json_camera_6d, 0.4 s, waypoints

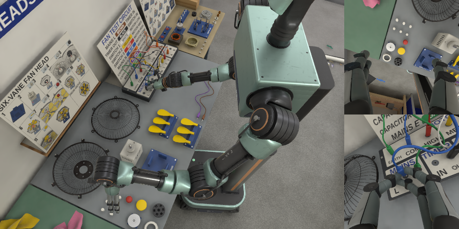R -141 -165 1487, -70 5 71, 60 -48 63, 0, tips 0 -9 144, 12 12 146, -12 -6 140. L -207 288 972, -4 51 86, 5 -86 51, 126, tips 0 75 145, 12 -74 147, -12 -74 147. Base. Camera 2070, 5 -51 -86
{"right": {"position": [-0.141, -0.165, 1.487], "rotation": [-0.374, -0.873, -0.312, 0.602, -0.485, 0.634], "gripper": 0.000, "thumb": [0.000, -0.009, 0.144], "index": [0.012, 0.012, 0.146], "middle": [-0.012, -0.006, 0.140]}, "left": {"position": [-0.207, 0.288, 0.972], "rotation": [-0.998, -0.067, -0.010, 0.053, -0.858, 0.512], "gripper": 0.126, "thumb": [0.000, 0.075, 0.145], "index": [0.012, -0.074, 0.147], "middle": [-0.012, -0.074, 0.147]}, "base": [0.000, 0.000, 0.000]}

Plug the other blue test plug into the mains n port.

{"right": {"position": [-0.136, -0.161, 1.490], "rotation": [-0.374, -0.873, -0.312, 0.602, -0.484, 0.634], "gripper": 0.000, "thumb": [0.000, 0.001, 0.141], "index": [0.012, -0.007, 0.137], "middle": [-0.012, -0.004, 0.141]}, "left": {"position": [-0.207, 0.288, 0.972], "rotation": [-0.998, -0.067, -0.010, 0.052, -0.857, 0.512], "gripper": 0.126, "thumb": [0.000, 0.075, 0.145], "index": [0.012, -0.074, 0.147], "middle": [-0.012, -0.074, 0.147]}, "base": [0.000, 0.000, 0.000]}
